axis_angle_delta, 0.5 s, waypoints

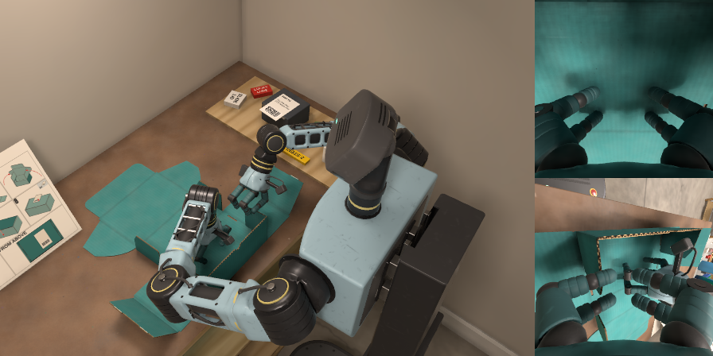R 404 -97 100, 0 57 -82, 5 82 57, 16, tips 19 -15 108, 19 17 109, -19 17 109, -19 -18 110. L 453 4 6, 0 0 -100, 5 100 0, 56, tips 19 36 119, 19 -36 119, -19 -36 119, -19 36 118. Base. Camera -175 670 1311, 37 -56 -74, -82 -57 2

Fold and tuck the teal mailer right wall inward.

right position: -0.4 -0.1 1.6; rotation: 0.05 1.00 0.00 4.5; gripper: 1.9; thumb: 0.0 -0.3 0.2; index: 0.0 0.0 0.0; middle: 0.0 0.0 0.0; ring: 0.0 0.1 -0.1
left position: 0.0 0.2 -0.9; rotation: 0.67 -0.51 0.54 0.4; gripper: 6.1; thumb: 0.0 0.3 0.1; index: 0.0 -0.2 0.2; middle: 0.0 -0.2 0.1; ring: 0.0 0.0 0.1
base: 0.0 0.0 0.0
